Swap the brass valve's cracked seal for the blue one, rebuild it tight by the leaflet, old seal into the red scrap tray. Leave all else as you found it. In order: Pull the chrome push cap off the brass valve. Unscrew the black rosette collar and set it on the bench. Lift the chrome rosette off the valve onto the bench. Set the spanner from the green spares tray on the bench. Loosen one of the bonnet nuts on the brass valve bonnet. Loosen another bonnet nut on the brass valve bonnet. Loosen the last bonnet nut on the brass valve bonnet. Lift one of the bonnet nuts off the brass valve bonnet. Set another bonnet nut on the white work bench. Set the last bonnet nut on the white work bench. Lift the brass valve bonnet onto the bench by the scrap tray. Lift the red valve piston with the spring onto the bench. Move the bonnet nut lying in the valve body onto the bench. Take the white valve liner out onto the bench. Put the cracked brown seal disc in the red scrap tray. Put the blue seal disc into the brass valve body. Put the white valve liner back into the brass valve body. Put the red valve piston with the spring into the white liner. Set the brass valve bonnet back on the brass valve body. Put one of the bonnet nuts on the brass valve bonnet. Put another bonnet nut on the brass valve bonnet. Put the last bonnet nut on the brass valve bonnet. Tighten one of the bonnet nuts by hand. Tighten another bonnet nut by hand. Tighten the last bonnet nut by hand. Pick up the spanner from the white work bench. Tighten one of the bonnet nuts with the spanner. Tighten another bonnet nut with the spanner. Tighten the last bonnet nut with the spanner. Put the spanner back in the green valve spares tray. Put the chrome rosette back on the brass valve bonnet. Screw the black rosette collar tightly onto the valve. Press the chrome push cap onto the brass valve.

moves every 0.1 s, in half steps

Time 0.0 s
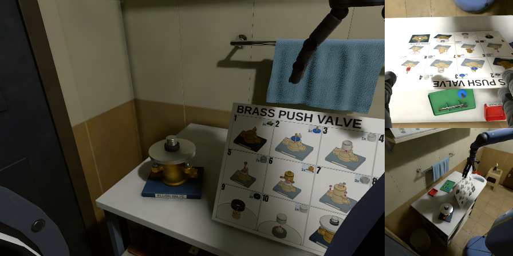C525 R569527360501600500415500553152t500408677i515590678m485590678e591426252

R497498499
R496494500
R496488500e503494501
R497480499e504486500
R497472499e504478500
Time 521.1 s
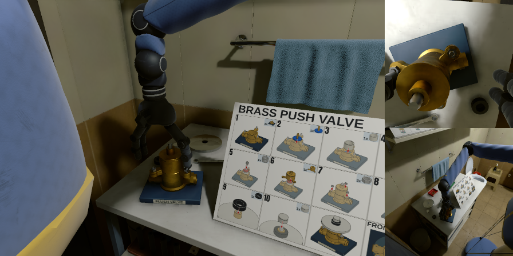C525 R472592404501600500411501545135t500418675i515576678m485575678e565465369

R552490487t500510503
R548494494t500506502
R523498501t500501500
Rt500497499
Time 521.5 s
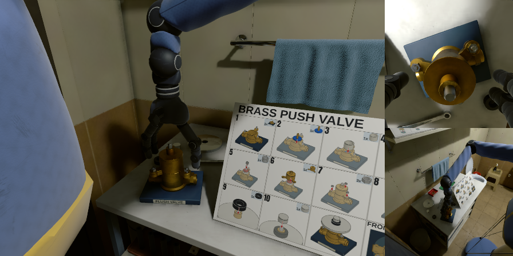C525 R481591403500600500412500548126t500427678i515576678m485575678e572465364

hold
R496496499t500497499
hold
hold
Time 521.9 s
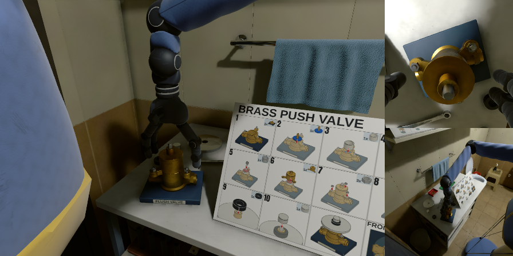C525 R480591403500600500412500548130t500423677i515576678m485575678e573465364

hold
R481506515
R464512527e463508526
R468510514
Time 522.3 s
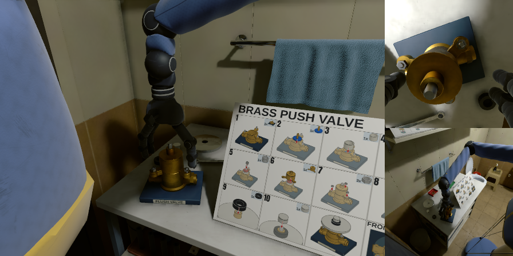C525 R476593406500600500412500548130t500423676i515576678m485575678e568466367

R485502491
R500500475
R507498469
R495498464
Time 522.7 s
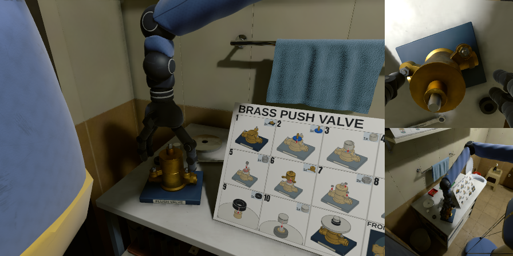C525 R477593402500600500412500547132t500421676i515576678m485575678e569466366

R478498470
R467498490t500503501
R464498505t500505502
R469496501t500509502
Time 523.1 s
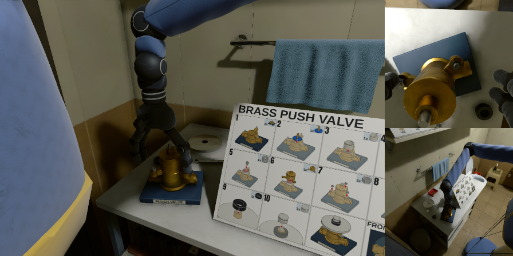C525 R471593400501600500412501548139t500414674i515576678m485575678e566467368

R484494492t500513503
R526492487t500513503
R560490493e555484464
R540498529t500500501
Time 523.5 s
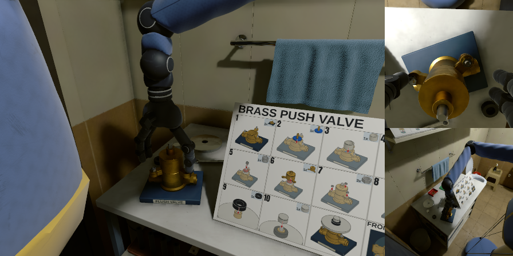C525 R478591399500600500413500549125t500428678i515576678m485575678e571465365

R496510561t500498500
R475510541t500496499
R482504502
R499498478
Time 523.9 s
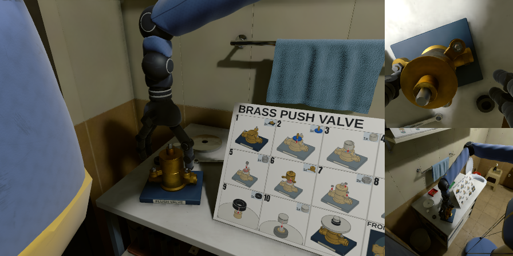C525 R475593405500600500412500548128t500425677i515576678m485575678e567467367

R509496469
R497498464t500497499
R479500466
R466498488
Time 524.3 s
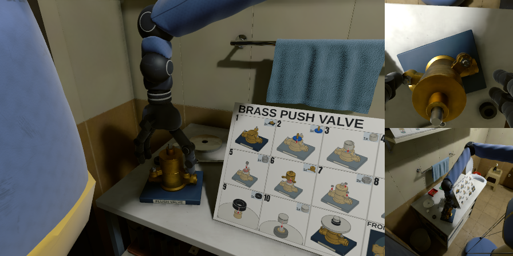C525 R475593399500600500412500547134t500418675i515576678m485575678e569467366

R463498507t500504501
R468496504t500507502e481500513
R484494492t500513503
R528492487t500513503
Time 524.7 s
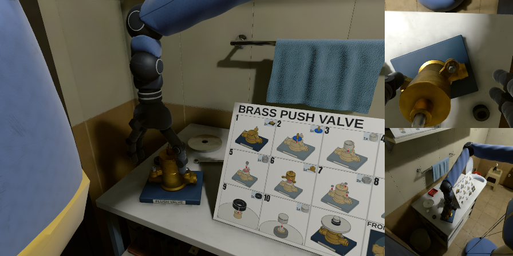C525 R470592399500600500412501548129t500424676i515576678m485575678e565467369

R562490493t500508502
R540496529t500502501
R494508559t500500501
R475510543t500497499e468502522
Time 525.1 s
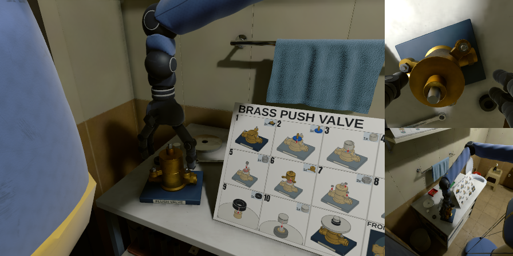C525 R476593406500600499412500548126t500427678i515576678m485575678e569467366

R483506504t500497499e491500506
R498498476
R508496467
R497498464t500497499
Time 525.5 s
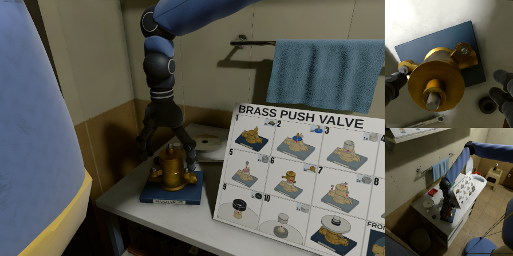C525 R477593402500600500412500547130t500423676i515576678m485575678e569466366

R479500464t500497499
R466498488
R463498507t500504501
R468496504t500507502
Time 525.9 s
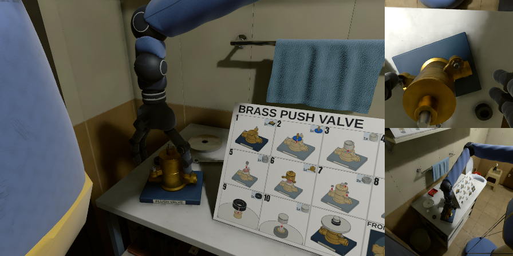C525 R471593400500600500412501548140t500413674i515576678m485575678e566467368

R482494492t500512504
R526492487t500512503
R561488487t500507502e560484460
R554490493t500501500
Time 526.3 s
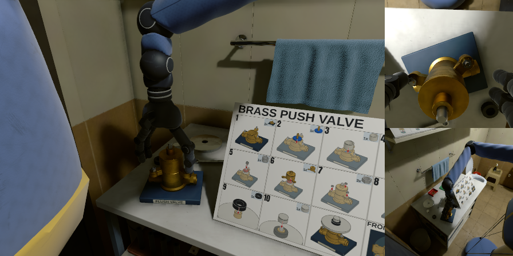C525 R478591398500600500413500549126t500427678i515576678m485575678e571466365

R522496497t500498500
Rt500496499
hold
R496496499
